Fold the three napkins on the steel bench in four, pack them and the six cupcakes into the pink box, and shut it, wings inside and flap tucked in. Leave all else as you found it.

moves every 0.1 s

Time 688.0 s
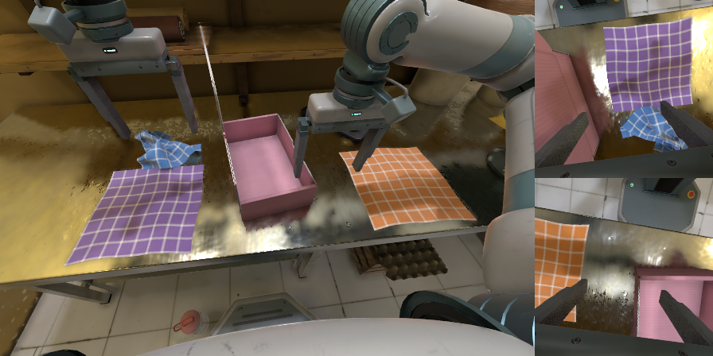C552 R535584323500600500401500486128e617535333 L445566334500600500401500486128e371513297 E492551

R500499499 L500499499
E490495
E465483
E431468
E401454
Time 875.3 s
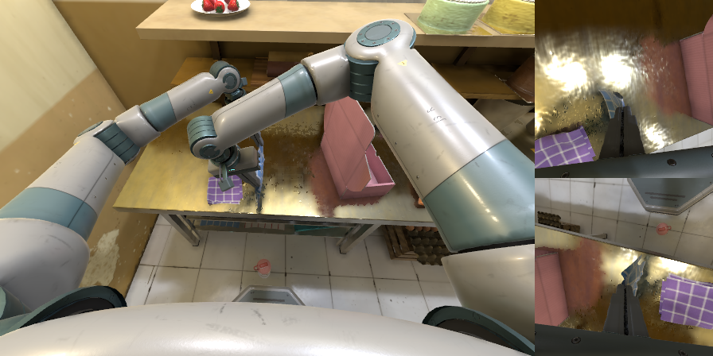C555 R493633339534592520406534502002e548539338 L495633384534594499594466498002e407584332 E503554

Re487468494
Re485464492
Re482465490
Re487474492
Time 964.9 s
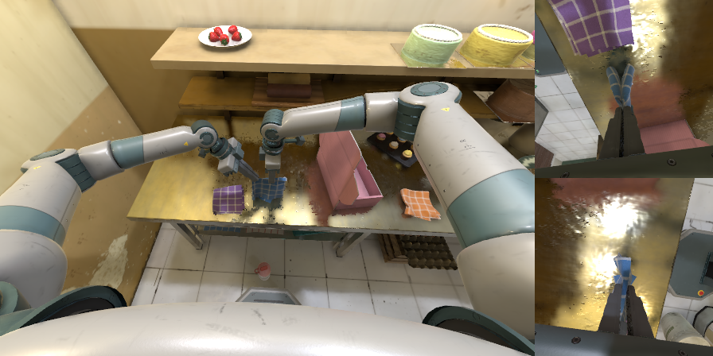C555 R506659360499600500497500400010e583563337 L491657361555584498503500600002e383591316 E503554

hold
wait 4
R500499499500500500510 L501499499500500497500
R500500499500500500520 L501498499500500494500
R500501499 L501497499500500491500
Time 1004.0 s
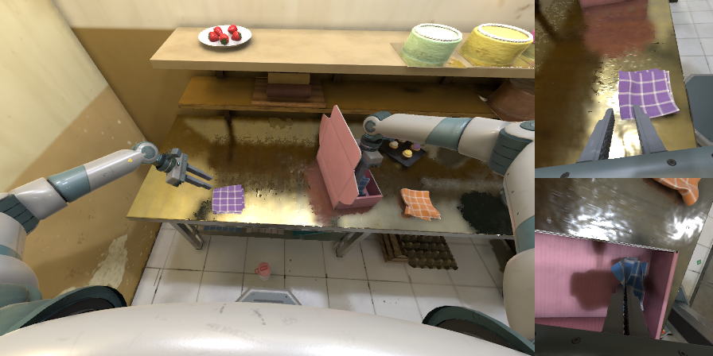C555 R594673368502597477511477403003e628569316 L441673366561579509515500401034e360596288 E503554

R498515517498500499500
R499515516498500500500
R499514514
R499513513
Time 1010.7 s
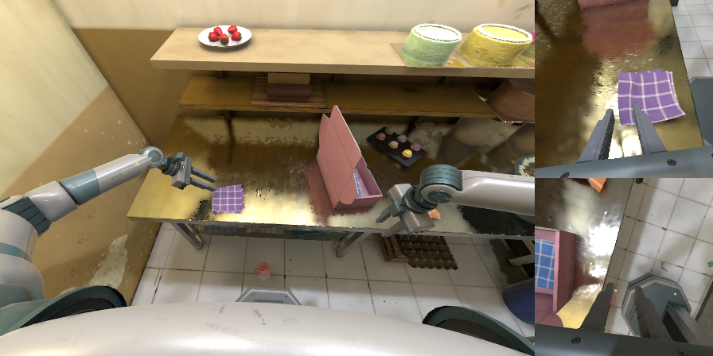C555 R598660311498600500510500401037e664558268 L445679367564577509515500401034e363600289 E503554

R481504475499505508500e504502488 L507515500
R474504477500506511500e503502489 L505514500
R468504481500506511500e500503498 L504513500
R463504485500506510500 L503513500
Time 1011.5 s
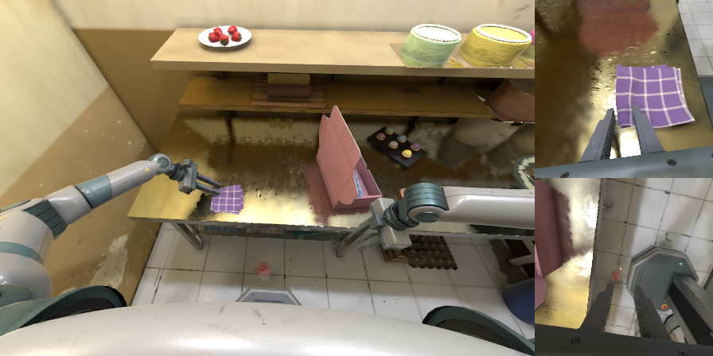C555 R574662303483598501501501400037e661563273 L447688368564577509515500401027e367605291 E503554

R437498501e465520565 L500501501
R435497501 L499501501501500500491
R437497502 L499501501
R440497503500500500503 L499501501501500500496
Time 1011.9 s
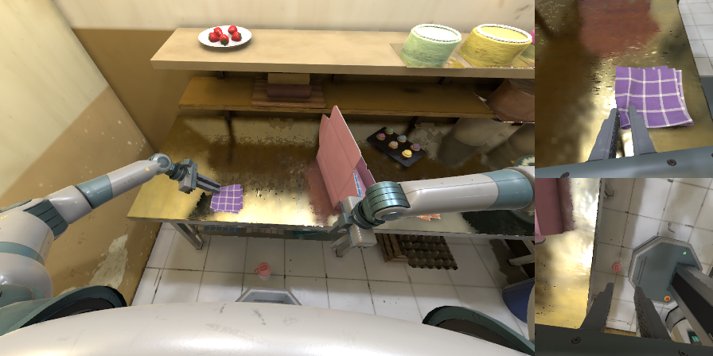C555 R553661304483599501501501400037e648570295 L447687368564576510515500401016e368605291 E503554

R444497506 L499501501500500501500
R446497510500499500500 L499501501500500501494
R448497516500499499500e447507547 L499501501
R449496522500498498503 L499501501500500500496
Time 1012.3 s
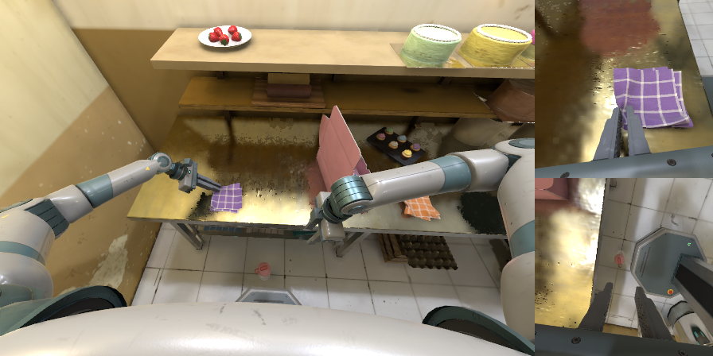C555 R535661307484599500502501400043e631576312 L447688369564576509515500401006e368605291 E503554

R450496527500498498500
R451496531500498497500 L499501500
R453496534501498497500 L500501500
R455495536501498497504
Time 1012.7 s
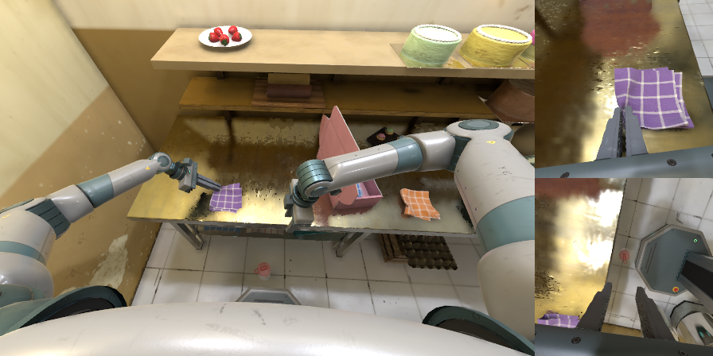C555 R518660318488599500504500400047e611576325 L447688369564576509515500401006e368605291 E503554

R457496537501498497500
R458496537501498497500 L500500499
R460497536501498497500 L500499499
R462497535501498498504 L500497498
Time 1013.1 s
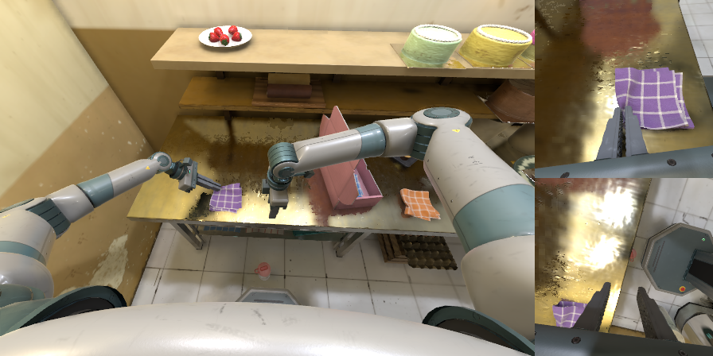C555 R504659330492600500507501400051e595574333 L447688369564576509515500401006e369605291 E503554

R465498533500498498500 L500495498
R467499531500499498500e460494511 L501493498500500501490
R468501531501499498500 L501491498
R468503532501499498500 L502489497
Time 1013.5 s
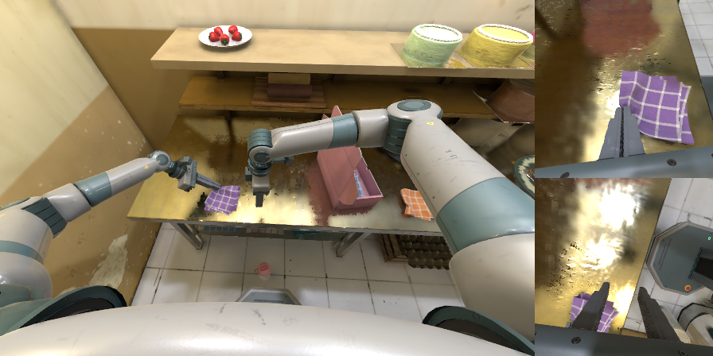C555 R492659341494600500508500400051e581572336 L447685369564577509515500401002e368604291 E503554

R468505534 L502486496
R468506534501500498503 L502484496
R470507535 L502483496
R471507534501500498500 L501483495
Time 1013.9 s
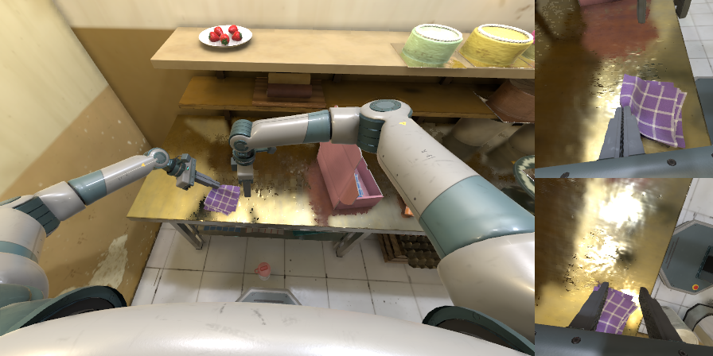C555 R481661353497600499509500400054e567573337 L447681368563577509515500401002e366602290 E503554

R473508533 L502482495
R475508530501499499500 L502483495
R478508527501499499500 L502484496
R481507524501500499503 L501486496
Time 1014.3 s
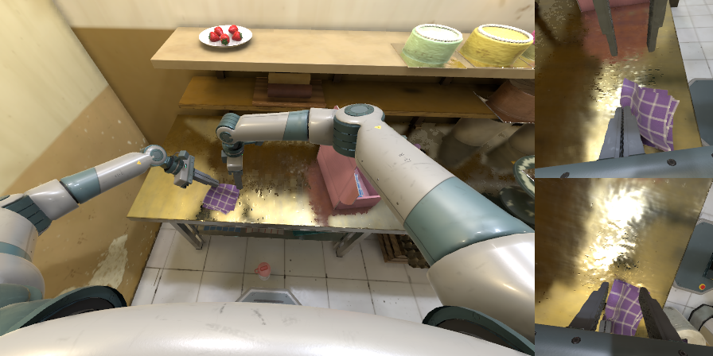C555 R473664363499600499510499400056e553575336 L448675366563577509515500401002e364599290 E503554

R485505519501500499500 L502488496
R489503514 L502491497
R494501507 L502494498
R498500503
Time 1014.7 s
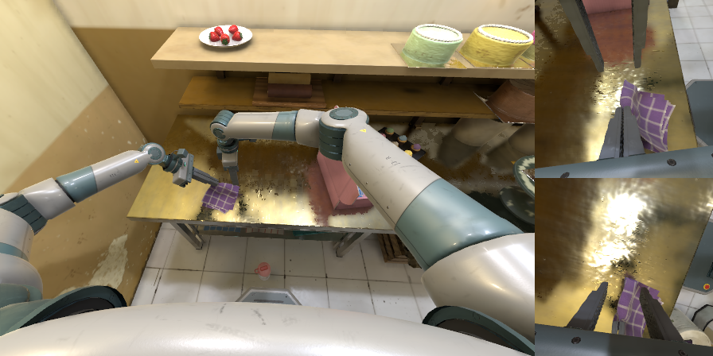C555 R469666368500600500510500400057e545576335 L448673366564577509515500401002e363598289 E503554

hold
hold
hold
R497502496500502505500
R493505494500503511500
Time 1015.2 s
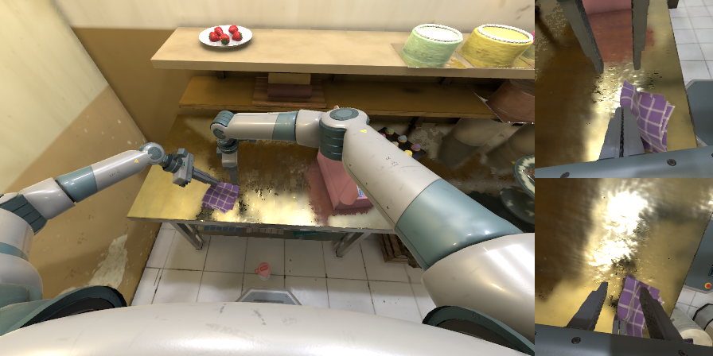C555 R468666368497600500509500400057e546577335 L448673366564577509515500401002e363598289 E503554

R490509492499505517500e528516499
R488510491499506520500
R487512492499505519500
R486514492499504515500
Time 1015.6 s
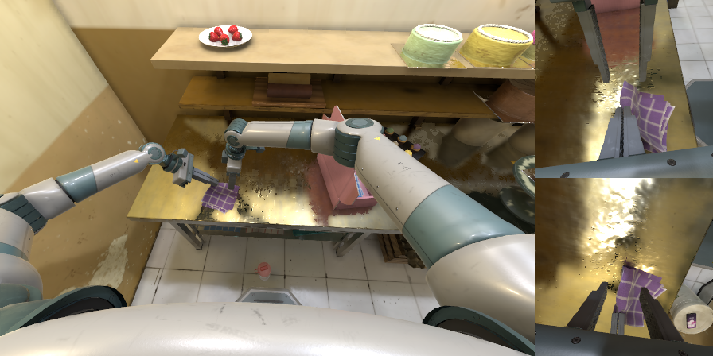C555 R464670365476597499503500400057e555583334 L448673366564577509515500401002e362598289 E503554

R487518495500502510500
R488523496
R490528498
R491529499
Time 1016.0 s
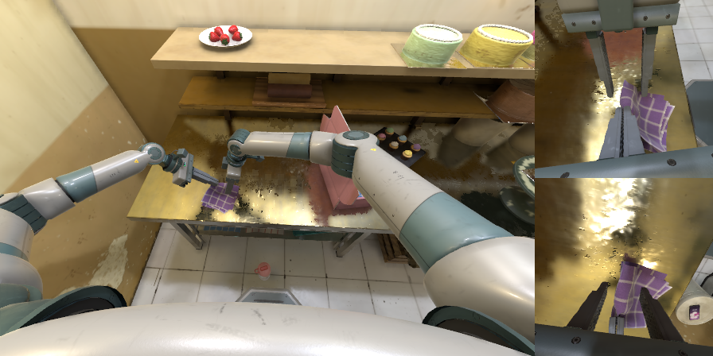C555 R459678365470595499501500400057e556590332 L448673366564577509515500401002e363598289 E503554

R494526499
R496520499
R499512498
hold
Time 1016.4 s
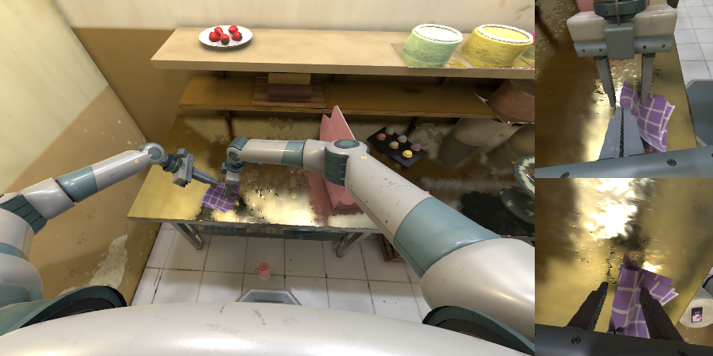C555 R458685364470595499501500400057e551595329 L448673366564577509515500401002e363598289 E503554

hold
R501499499500501500487
hold
R500498500
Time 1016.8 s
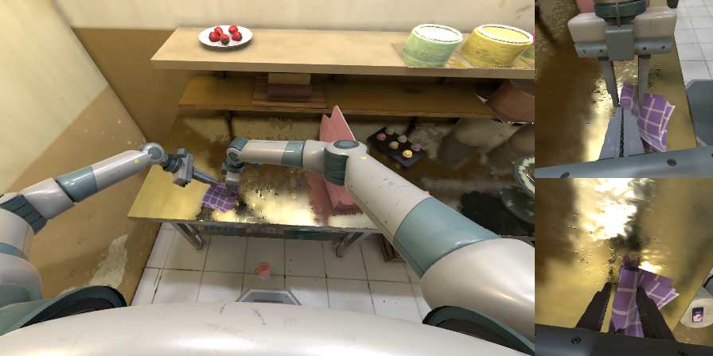C555 R458686365470595500501500400044e551595329 L448673366564577509515500401002e363598289 E503554

hold
R500498499500500500485
R501498499
R501498500500500500490
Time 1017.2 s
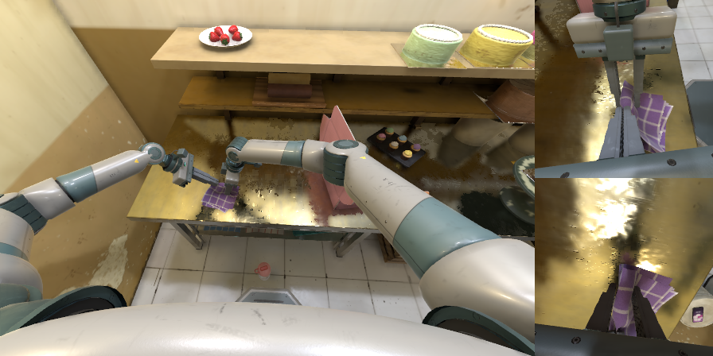C555 R457685365470595499501500400020e551595329 L448673366564577509515500401002e363598289 E503554

R502497500500500500490
R501497500500500500491
R501497500501500500491
R501497500501500500494
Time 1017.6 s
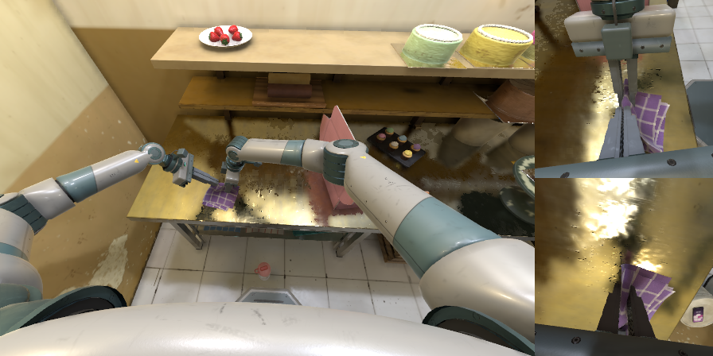C555 R457685365470596500501500400012e551594329 L448673366564577509515500401002e363598289 E503554

R501497500500500500494
R502497499500500500495
hold
R501498499
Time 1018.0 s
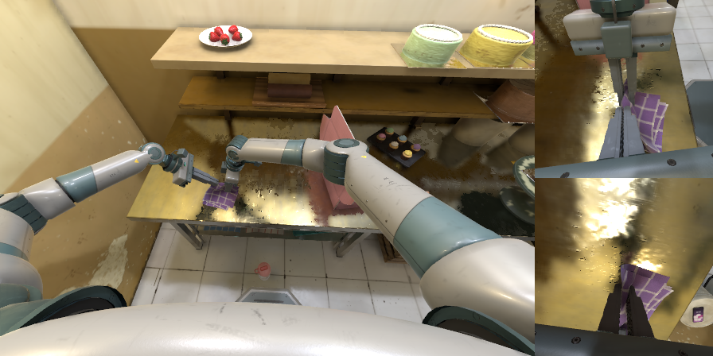C555 R458684365470596500501500400010e551594330 L448673366564577509515500401002e363598289 E503554

hold
hold
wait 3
R502494497 L501494497
R503489496e503493504 L502490496
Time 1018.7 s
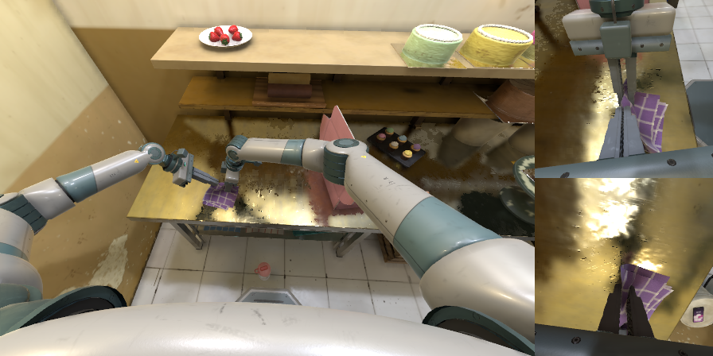C555 R458684365470596500501500400010e551594330 L448673366564577509515500401002e363598289 E503554

R504483495e506489505 L502485495
R504480494 L502482494
R504478493 L503479493
R505478493 L503479493
